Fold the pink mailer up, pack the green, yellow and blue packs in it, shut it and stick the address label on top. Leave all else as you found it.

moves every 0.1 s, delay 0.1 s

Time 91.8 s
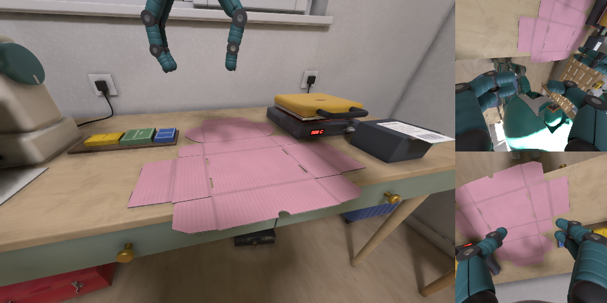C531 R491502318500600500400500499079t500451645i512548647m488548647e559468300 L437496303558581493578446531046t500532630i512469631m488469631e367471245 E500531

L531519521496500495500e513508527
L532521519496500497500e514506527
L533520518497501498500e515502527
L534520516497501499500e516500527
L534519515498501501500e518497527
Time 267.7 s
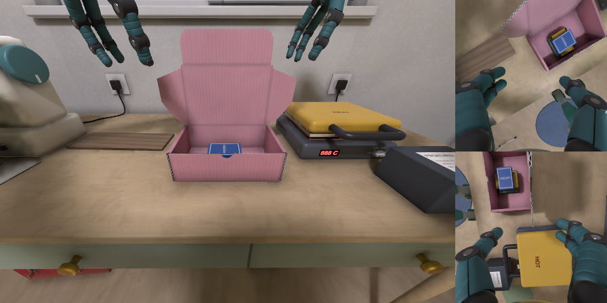C531 R543498349469595501501500600083t500445646i512545647m488546647e603455289 L462501321514597521581500442082t500554645i512455646m488455646e388463276 E500531

Rt500509500i500488500m500488500 L499499508500509500500t500491499i500512486m500512486
Rt500509500i500488500m500488500 L498497519500521499500t500491496i500511490m500511490
Rt500509500i500488500m500488500 L497497526501528498500t500491492i500511495m500510495
Rt500509500i500488500m500488500 L497497528501529498500t500490488i500510498m500510498
Rt500511500i500494500m500494500 L498497528501529498500t500488488i500506499m500506499
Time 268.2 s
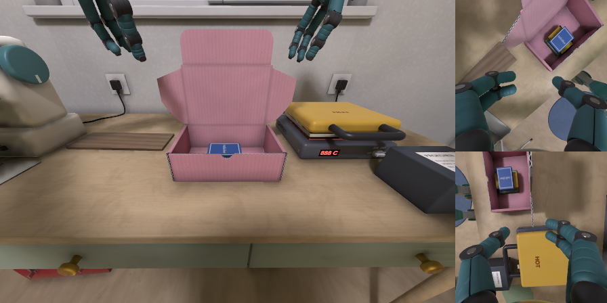C531 R543498349469595501501500600052t500458646i512528647m488528647e603455289 L461500329522596515559499420050t500540640i512473631m488473631e390464278 E500531

Rt500512500i500495500m500495500 L498496527501530498500t500490492i500504500m500504500
Rt500513500m500497500 L498498527501530498500t500492496i500502500m500502500
Rt500503499 L498499527502529498500t500494499
Rt500505498i500495499m500495499 L501506522502523499500t500495500
Rt500505500i500499500m500499500 L504515515501516499500t500496500
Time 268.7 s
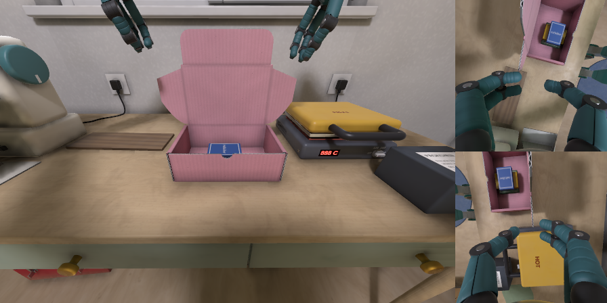C531 R543498349469595501501500600032t500472646i512521647m488521647e603455289 L460499344531595502510499400031t500526630i512479631m488479631e399466286 E500531

Rt500507499i500497499m500497499 L504514507501509500500t500495499i500502499m500502499
Rt500510498i500494498m500494498 Lt500500499i500501500m500501500
Rt500501500i500502500m500502500 L500501500t500498499i500503499m500502499
Rm500503501 Lt500500501i500499500m500499500
hold
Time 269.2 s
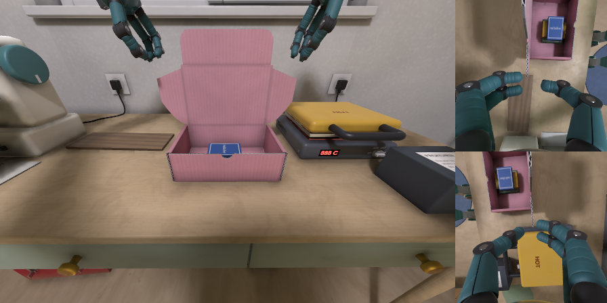C531 R543498349469595501501500600020t500480644i512518646m488518646e603455289 L462503346531595500498500400026t500523629i512480630m488480630e402468287 E500531

R498507500 L502506501
R495515500499499500500 L505515502499500500500
R494520500 L507520502498500500500
R494520500499500500500 L506520502
R495518499499500500500 L505517501
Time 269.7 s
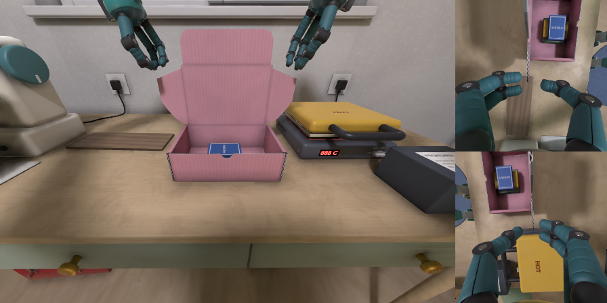C531 R541504349469595499500501600026t500478645i512521646m488521647e602458290 L464509347531595498499499400027t500522630i512479630m488479630e403471288 E500531

R495515499 L505515501
R495514500 L505514500
R495514500 L504514500
R497509500 L503510500
R499504499
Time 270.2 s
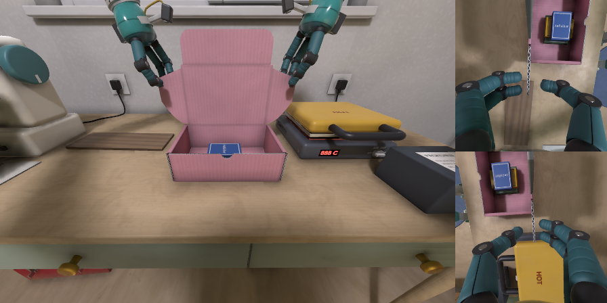C531 R538512349469595498500502600026t500478645i512521646m488521647e600462290 L466517347531595498499499400027t500522630i512479630m488479630e404475288 E500531

hold
hold
Rt500501500i500499500m500498500 Lt500498499i500501500m500501500
Rt500504500i500496500m500495500 Lt500495499i500505500m500504500
hold
Rt500504500i500496500m500495500 Lt500496500i500505500m500504500
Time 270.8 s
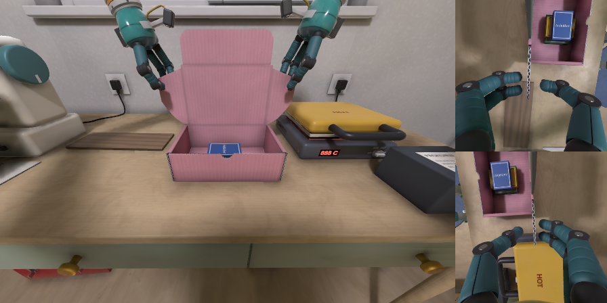C531 R538513349469595499500502600021t500480645i512519646m488518647e601462290 L466518347531595498499499400022t500520629i512481630m488481630e404475288 E500531

Rt500504500i500496500m500495500 Li500505500m500504500
Rt500504500i500496500m500495500 Lt500498500i500505500m500504500
Rt500504500i500496500m500495500 Lt500497500i500505500m500504500
Rt500504500i500496500m500494499 Lt500497500i500505500m500504500
Rt500504500i500496500m500494499 Lt500496500i500505500m500504500
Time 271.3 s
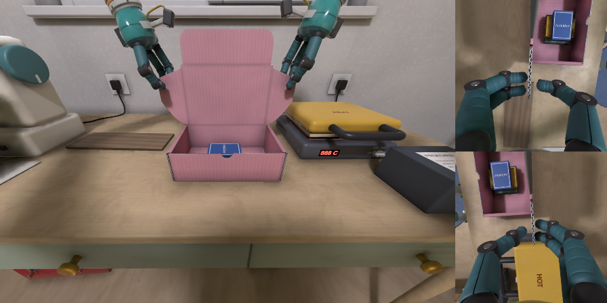C531 R538513349469595499500502600010t500486645i512513646m488512647e601462290 L466518347531595498499499400011t500516629i512488630m488486630e404475288 E500531

Rt500504500i500496500m500494499 Lt500496500i500505500m500504500
Rt500504500i500495500m500495500 Lt500496500i500505500m500504500
Rt500504500i500495500m500501500 Lt500496500i500505500m500504500
Rt500499500i500495500m500501500 Lt500496500i500499500m500505500
Rt500502499i500499500m500497499 Lt500501500i500499500
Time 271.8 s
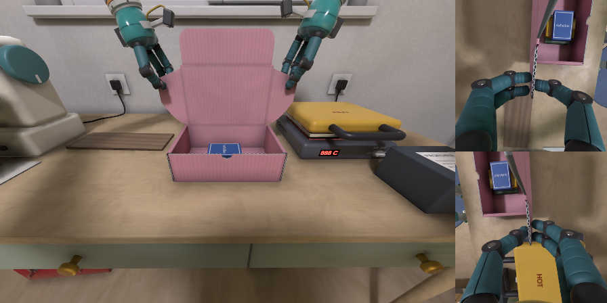C531 R538513349469595499500502600001t500490646i512508647m488508647e601462290 L466518347531595498499499400001t500511630i512493631m488492630e404475288 E500531

Rt500508496i500495497m500491497 Lt500498498i500503498m500501499
Rt500515493i500491495m500487495 Lt500494495i500508496m500503497
Rt500517491i500489494m500487494 Lt500490493i500510495m500506496
Li500508496m500506496
Rt500516492m500487494 Li500508496m500506497
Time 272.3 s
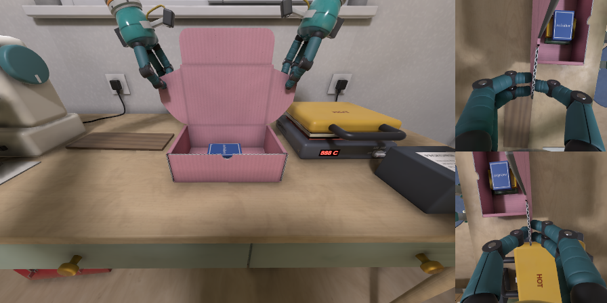C531 R538513349469595499500502600000t500491645i512506646m488506646e601462290 L466518347531595498499499400000t500509629i512494630m488494629e404475288 E500531

Lt500491495
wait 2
R500500496500507500500 L500500496500493500500
R500499489501517500500 L501500491500483500500
R499499486501523500500 L502500488501478500500
R497499487501524500500 L502500489501477500500
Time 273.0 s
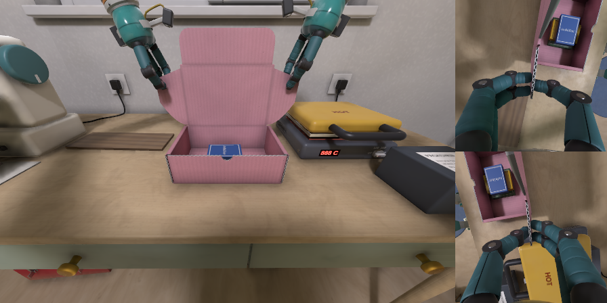C531 R538513345470595506521501598000t500491645i512506645m488506647e606461287 L467518344530595505519499402000t500509629i512495630m488493630e400475285 E500531

R496500490501524500500 L502500491501476500500
R495500491501524500500 L504500492501476500500
R494500491501524501500t500515493m500485493e506492495 L505500491501476500500m500508495
R493500491501524501500 L506501492501476500500
R492500491501524501500 L507501492501476499500
